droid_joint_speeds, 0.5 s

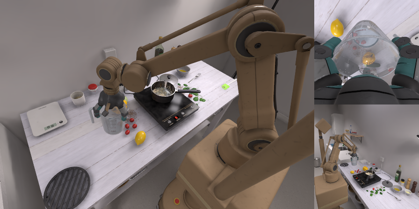R joints -35 30 125 2 86 16, 497 342 240, 4 7 -100, 94 32 6, 108, tips 0 -65 119, 56 32 119, -56 32 119. Torso joints 198. Camera 56 505 755, 49 -49 -72, -63 -77 9

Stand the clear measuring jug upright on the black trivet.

[-0.12, 0.09, -0.06, -0.05, 0.08, 0.13, 0.30, 0.000, 0.000, 0.000, 0.000, 0.000, 0.000, 0.000, 0.000, 0.000, 0.000]
